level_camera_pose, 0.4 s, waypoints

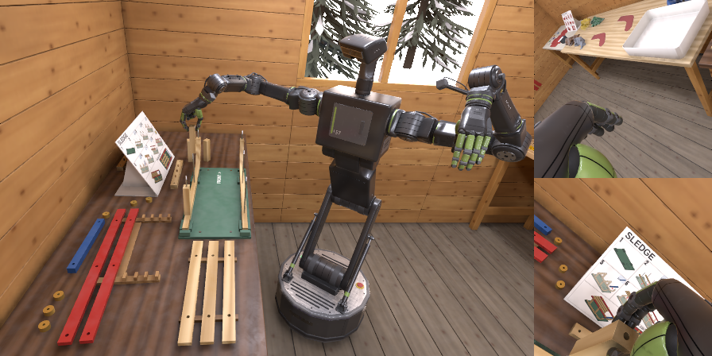R -290 518 1344, -2 100 3, -99 -1 -11, 19, tips 14 29 124, 23 64 125, 7 64 125, -10 43 56, -22 42 51. L 548 342 813, 0 100 -1, 42 1 91, 96, tips 15 12 123, 21 -106 124, 4 -106 125, -13 -107 122, -28 -104 102. Base. Camera 831, 4 48 87, 100 -7 0
R428630586498600503401499489019t500500500i500500500m500500500r500500500l500500500 L637586453500600499542501591096t500500500i500500500m500500500r500500500l500500500 B500500500

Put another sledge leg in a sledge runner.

R427654586498600502401498489004t501512496i499494498m499493498r500499500
